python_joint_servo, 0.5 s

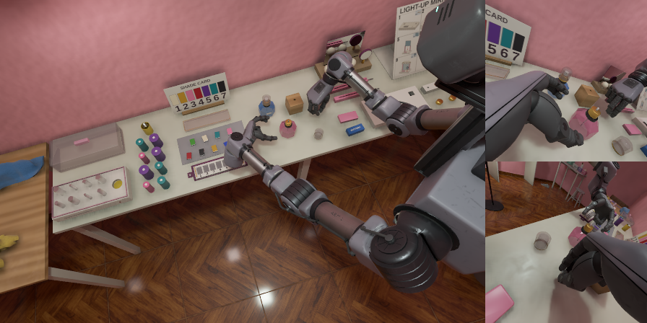R joints 27 11 79 48 -101 -67, 520 -243 44, -12 3 -99, 23 97 0, 5, tips 15 37 124, 21 55 126, 5 57 125, -11 40 60, -27 37 55. L joints 44 -6 40 65 -71 -17, 607 -28 80, -41 -79 -47, -89 46 0, 81, tips 15 1 124, 25 -95 126, 5 -94 125, -11 -40 66, -27 -38 59. Torso joints 443. Base. Camera 164 462 1148, 36 -26 -90, -72 -69 -9
right.servo_j([0.470, 0.187, 1.373, 0.843, -1.767, -1.177])
right.gripper.move(0.005)
right.move_thumb(0.015, 0.037, 0.124)
right.move_index(0.021, 0.055, 0.126)
right.move_middle(0.005, 0.057, 0.125)
right.move_ring(-0.011, 0.040, 0.060)
right.move_little(-0.027, 0.037, 0.055)
left.servo_j([0.764, -0.110, 0.692, 1.126, -1.240, -0.296])
left.gripper.move(0.081)
left.move_thumb(0.015, 0.001, 0.124)
left.move_index(0.025, -0.095, 0.126)
left.move_middle(0.005, -0.094, 0.125)
left.move_ring(-0.011, -0.040, 0.066)
left.move_little(-0.027, -0.038, 0.059)
torso.move(0.443)
base.move(0.000, 0.000, 0.000)

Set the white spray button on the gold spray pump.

right.servo_j([0.526, 0.002, 1.514, 0.697, -1.807, -0.932])
right.gripper.move(0.000)
right.move_thumb(0.017, 0.053, 0.119)
right.move_index(0.020, 0.046, 0.123)
right.move_middle(0.005, 0.051, 0.122)
right.move_ring(-0.012, 0.042, 0.057)
right.move_little(-0.027, 0.039, 0.051)
left.servo_j([0.762, -0.110, 0.695, 1.125, -1.240, -0.295])
left.gripper.move(0.080)
left.move_index(0.025, -0.094, 0.126)
left.move_middle(0.005, -0.095, 0.125)
